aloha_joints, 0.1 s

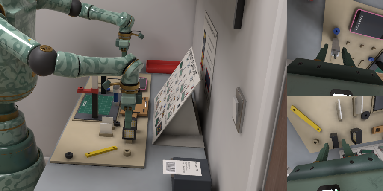R joints 76 36 -80 68 106 -98 61, 571 -276 92, 0 0 -100, 0 100 0, 42. L joints 61 58 -64 84 105 -102 -126, 492 408 96, -1 0 -100, 0 -100 0, 45. Torso joints 356. Base. Camera 655 -1549 741, -3 92 -39, 100 5 4
[1.071, 1.015, -1.109, 1.472, 1.831, -1.786, -2.191, 0.41, 1.327, 0.626, -1.402, 1.185, 1.843, -1.712, 1.072, 0.38, 0.356, 0.000, 0.000, 0.000]

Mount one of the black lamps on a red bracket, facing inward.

[1.048, 1.005, -1.107, 1.457, 1.801, -1.751, -2.213, 0.41, 1.327, 0.626, -1.402, 1.185, 1.843, -1.711, 1.072, 0.38, 0.356, 0.000, 0.000, 0.000]
